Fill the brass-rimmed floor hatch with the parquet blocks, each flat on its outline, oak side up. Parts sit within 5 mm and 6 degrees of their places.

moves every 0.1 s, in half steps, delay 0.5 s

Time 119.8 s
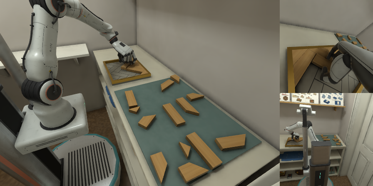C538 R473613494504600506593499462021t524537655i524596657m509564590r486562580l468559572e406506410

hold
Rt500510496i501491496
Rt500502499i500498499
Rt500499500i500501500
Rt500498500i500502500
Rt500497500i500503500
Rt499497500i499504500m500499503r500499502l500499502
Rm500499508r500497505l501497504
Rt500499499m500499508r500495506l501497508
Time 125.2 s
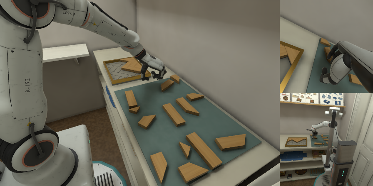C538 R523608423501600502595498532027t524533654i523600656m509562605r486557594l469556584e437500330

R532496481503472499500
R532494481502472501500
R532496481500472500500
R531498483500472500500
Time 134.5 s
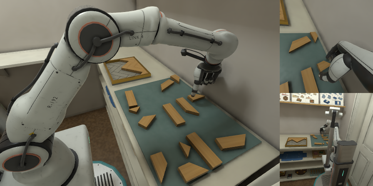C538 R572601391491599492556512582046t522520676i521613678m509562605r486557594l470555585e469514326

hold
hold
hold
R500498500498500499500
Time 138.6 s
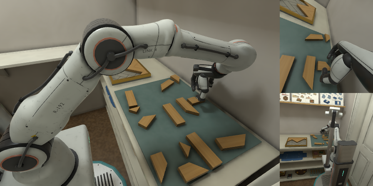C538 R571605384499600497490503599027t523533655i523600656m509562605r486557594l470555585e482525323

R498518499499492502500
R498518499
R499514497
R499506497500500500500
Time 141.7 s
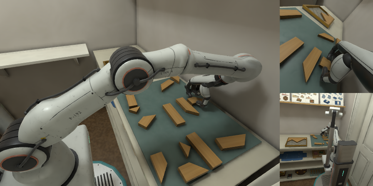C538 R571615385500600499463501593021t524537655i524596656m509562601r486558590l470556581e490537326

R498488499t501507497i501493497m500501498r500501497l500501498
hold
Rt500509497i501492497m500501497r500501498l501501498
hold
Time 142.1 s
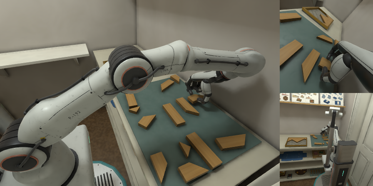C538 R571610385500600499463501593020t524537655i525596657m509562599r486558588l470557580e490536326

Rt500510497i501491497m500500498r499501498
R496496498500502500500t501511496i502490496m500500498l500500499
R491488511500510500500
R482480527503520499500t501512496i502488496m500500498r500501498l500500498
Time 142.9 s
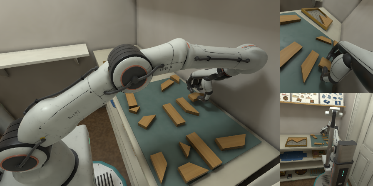C538 R571607386500600499466501594021t524537655i524596657m509563593r486559584l469558576e488534326

R436496579505562498500
R437498575506560496500
R442496564504554495500t501515495i502486494m500500499r500500498l501500499
R450496550503544497500
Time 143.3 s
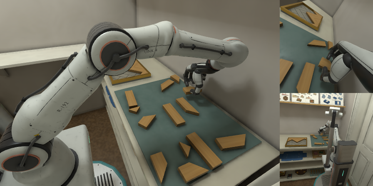C538 R563604399500600500497500600021t524537655i524596657m509563592r486560582l469558574e475519327

R456496542505538498500
R459498539503534497500
R461498535503530499500
R464498533503528499500
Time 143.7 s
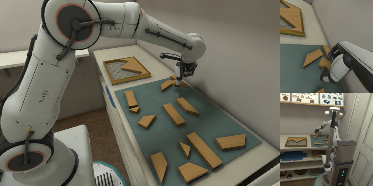C538 R550604415501600502540498592021t524537655i524596657m510564590r486561580l469559573e457508329

R466496529503528499500
R465496531502528501500
R463498530500528500500
R463498530500528500500
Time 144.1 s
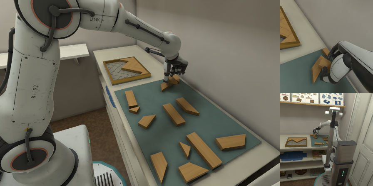C538 R542604424502600504563495577021t524537655i524596657m510564590r486561579l469559572e449504330

R459496530502530501500
R460498528502532501500
R459498530502534501500
R443498541504542502500
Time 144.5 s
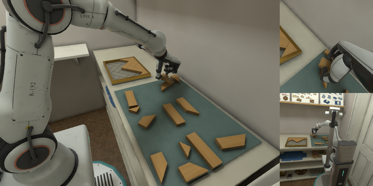C538 R533604432503600505580495560021t524537655i524596657m510564590r486561579l469559572e444503332

R426498551504554502500
R414498554504564502500
R408498556505566504500
R411500551504562506500
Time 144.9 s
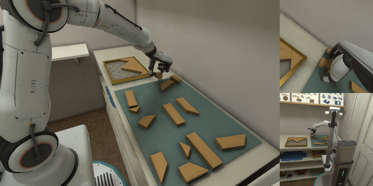C538 R526603438503600507591494542021t524537655i524596657m510564590r486561579l469559572e440503336

R419502541502554505500
R432506532502544505500
R452512521502530505500
R475516509500518504500
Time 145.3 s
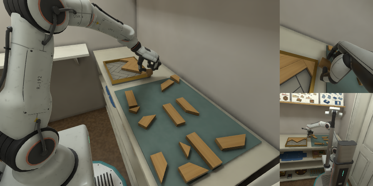C538 R509603450505599510600495498021t524537655i524596657m510564590r486561579l469559572e435508348

R488516502
R496512498
R499506497
hold
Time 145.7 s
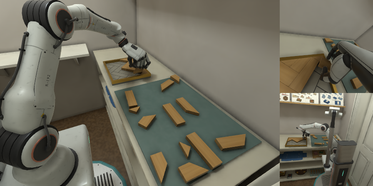C538 R495604458507599511594498465021t524537655i524596657m510564590r486561579l469559572e432516360

hold
R499498497
hold
hold
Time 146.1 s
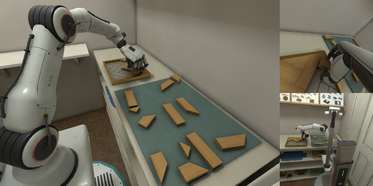C538 R493607458506599511593498462021t524537655i524596657m510564590r486561579l469559572e432517362

hold
hold
R502498496
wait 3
R499498497
R499500497
R499504497
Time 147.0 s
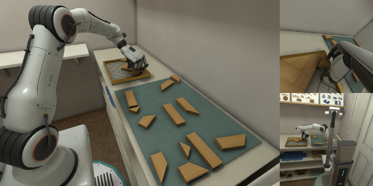C538 R494607458506599511593499462021t524537655i524596657m510564590r486561579l469559572e432517362

R499508497
R499510497
R500512496
R500514496
R501512498
R503508499
R505504498
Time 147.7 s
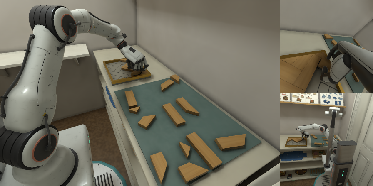C538 R494609458506599511593499462021t524537655i524596657m510564590r486561579l469559572e432518362

R508500497
R505498498
hold
hold
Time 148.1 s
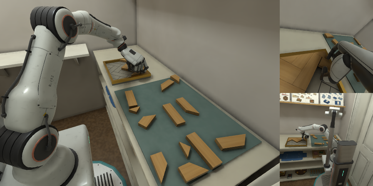C538 R494612458506599510593499462021t524537655i524596657m510564590r486561579l469559572e432519363

Rt500508497i501493497
Rt501500500i500499500
Rt500499500i500501500
Rt500498500i500502500
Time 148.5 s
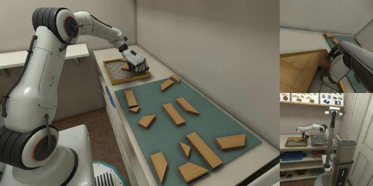C538 R495613458506599511593499462021t524537655i524596657m510564590r486561579l469559572e433519363

Rt499497500i499503500
Rt499497500i499504500m500499504r500499502l500499502
Rm499499508r500495505l501496504
Rt500499499m499499508r500497508l501498507
Rm499500509r500499505l501499505
Rm500499507r500500503l501500503
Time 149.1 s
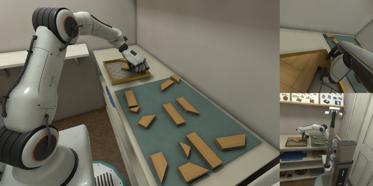C538 R495613458506599511593499462024t524535655i524598657m510564590r486561579l469559572e433519363

R499494497i500499500m500499506r500500503l500500502
R499490497l500500502
R501482498r500500503l500500502
R501476498r500500503l501500502
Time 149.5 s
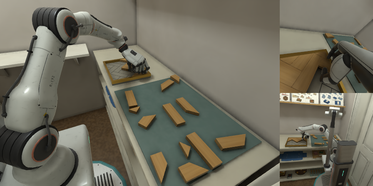C538 R495613458506599511593499462027t524533655i523600657m509562599r486557587l469556579e433519363

R508476491500502500500r500500503l501500502
R522480479r500500503l500500503
R543486462499506502500l500500502
R566492441499510502500
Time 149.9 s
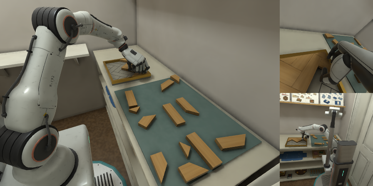C538 R495611458506599511593499462026t524533654i523600657m509561605r486557590l469556581e433518363

R583496423499512502500
R591498410499512502500
R593496400499514502500
R589496394497514501500
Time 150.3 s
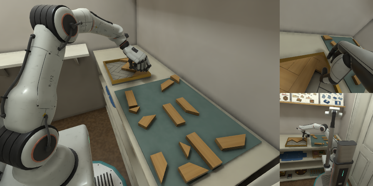C538 R500607454505599510592499460026t524533654i523599657m509561605r486557594l469556584e434516360

R582496394497514501500
R578498390497516501500
R572498387497516501500
R567498385497516501500
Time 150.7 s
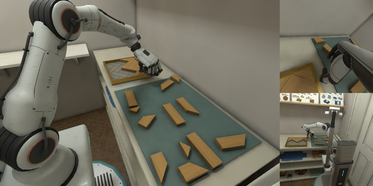C538 R520607436504599509588501452026t524533654i523599657m509561605r486557594l470556584e441512352

R561498383497514501500
R556498380496514498500
R552496383496516498500
R552496383497520501500
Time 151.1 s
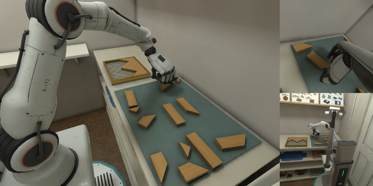C538 R537607412503600508582502443026t524533654i523599657m509561605r486557594l470556584e446508343

R553498392497522501500
R556498400496524500500
R557498413495526502500
R559498423495528502500
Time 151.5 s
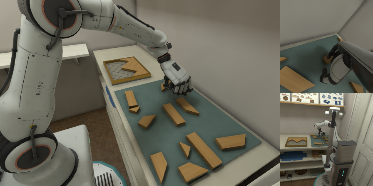C538 R550607387503600507575502434026t524533654i523599657m509561605r486557594l470556584e449505334

R557500429497528501500
R554498430497528501500
R551498426496528500500
R552498424496528500500
